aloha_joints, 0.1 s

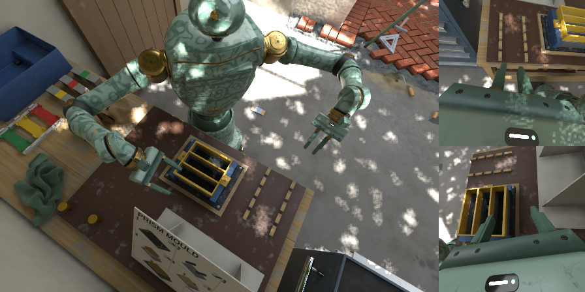R joints 77 71 -45 115 -99 76 -37, 537 -254 166, 42 60 -68, 82 -57 0, 76. L joints 78 70 -46 114 -101 76 -37, 543 250 162, 42 -60 -68, -82 -57 -1, 24. Torso joints 208. Base. Camera 743 -165 815, -40 13 -91, 25 97 3
[1.355, 1.224, -0.811, 1.993, -1.759, 1.330, -0.644, 0.22, 1.340, 1.247, -0.790, 2.004, -1.732, 1.327, -0.651, 0.69, 0.208, 0.000, 0.000, 0.000]

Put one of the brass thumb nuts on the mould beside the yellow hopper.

[1.355, 1.224, -0.813, 1.993, -1.758, 1.329, -0.644, 0.22, 1.346, 1.248, -0.796, 1.993, -1.732, 1.342, -0.665, 0.69, 0.208, 0.000, 0.000, 0.000]
